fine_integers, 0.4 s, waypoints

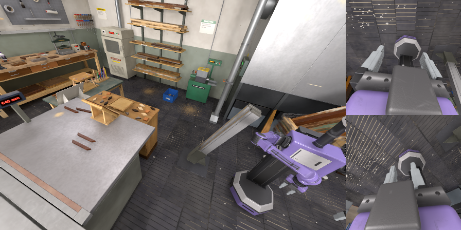R 504 -161 251, 0 0 -100, -42 -91 0, 37. L 504 159 252, 0 0 -100, 0 -100 0, 94. Base. Camera 1252 -697 1115, -67 -37 -64, -55 83 10
50365,-16099,25133,30646,-6804,-12,3693,50409,15876,25210,31414,17,-32,9400,0,0,0

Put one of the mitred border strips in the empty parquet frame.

50261,-16094,25166,30648,-6801,6,3693,50295,15872,25264,31417,18,-5,9400,10033,-748,-1546
